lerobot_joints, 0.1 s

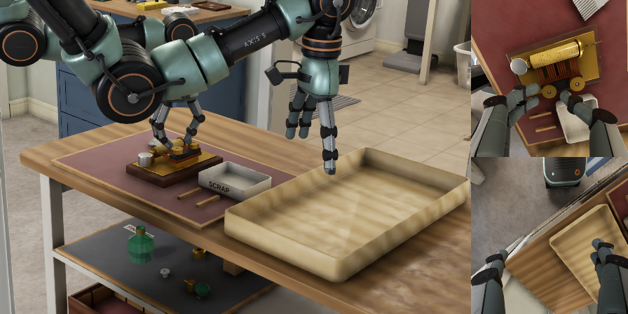R joints 30 -10 87 -10 -117 -89, 564 -184 257, 0 1 -100, 0 100 1, 126, tips 0 -75 146, 12 74 147, -12 74 147. L joints 4 13 92 13 -96 -165, 449 302 97, -1 0 -100, 97 24 0, 32, tips 0 25 146, 12 -24 146, -12 -24 146. Torso joints 889. Base. Camera 124 -1253 693, 26 89 -37, 96 -27 4
{"right_j1.pos": 30.1, "right_j2.pos": -10.0, "right_j3.pos": 86.8, "right_j4.pos": -9.9, "right_j5.pos": -116.5, "right_j6.pos": -89.2, "right_grip.pos": 100, "right_thumb_x.pos": 0.0, "right_thumb_y.pos": -74.9, "right_thumb_z.pos": 145.6, "right_index_x.pos": 11.5, "right_index_y.pos": 73.7, "right_index_z.pos": 146.7, "right_middle_x.pos": -11.5, "right_middle_y.pos": 73.7, "right_middle_z.pos": 146.7, "left_j1.pos": 3.6, "left_j2.pos": 12.6, "left_j3.pos": 92.4, "left_j4.pos": 12.9, "left_j5.pos": -95.5, "left_j6.pos": -165.4, "left_grip.pos": 26, "left_thumb_x.pos": 0.0, "left_thumb_y.pos": 25.3, "left_thumb_z.pos": 145.5, "left_index_x.pos": 11.5, "left_index_y.pos": -24.2, "left_index_z.pos": 146.2, "left_middle_x.pos": -11.5, "left_middle_y.pos": -24.2, "left_middle_z.pos": 146.2, "t1.pos": 889.5, "forward.pos": 0.0, "left.pos": 0.0, "turn_left.pos": 0.0}

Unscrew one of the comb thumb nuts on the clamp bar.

{"right_j1.pos": 30.1, "right_j2.pos": -10.0, "right_j3.pos": 86.9, "right_j4.pos": -9.9, "right_j5.pos": -116.5, "right_j6.pos": -89.2, "right_grip.pos": 100, "right_thumb_x.pos": 0.0, "right_thumb_y.pos": -74.9, "right_thumb_z.pos": 145.6, "right_index_x.pos": 11.5, "right_index_y.pos": 73.6, "right_index_z.pos": 146.7, "right_middle_x.pos": -11.5, "right_middle_y.pos": 73.6, "right_middle_z.pos": 146.7, "left_j1.pos": 3.6, "left_j2.pos": 12.1, "left_j3.pos": 90.2, "left_j4.pos": 12.4, "left_j5.pos": -93.4, "left_j6.pos": -165.9, "left_grip.pos": 26, "left_thumb_x.pos": 0.0, "left_thumb_y.pos": 25.8, "left_thumb_z.pos": 146.1, "left_index_x.pos": 11.5, "left_index_y.pos": -24.0, "left_index_z.pos": 146.1, "left_middle_x.pos": -11.5, "left_middle_y.pos": -24.0, "left_middle_z.pos": 146.1, "t1.pos": 889.5, "forward.pos": -0.1, "left.pos": -0.1, "turn_left.pos": 0.0}
